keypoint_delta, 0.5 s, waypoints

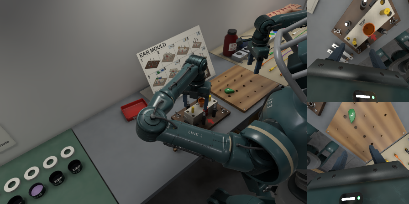R 415 607 855, 0 100 1, -6 -1 100, 66. L 116 641 658, 1 100 0, 94 -1 -35, 74. Base. Camera 751, -7 67 73, 99 10 0

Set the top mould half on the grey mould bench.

R500500500 L533507545476501466523500537 B500500500
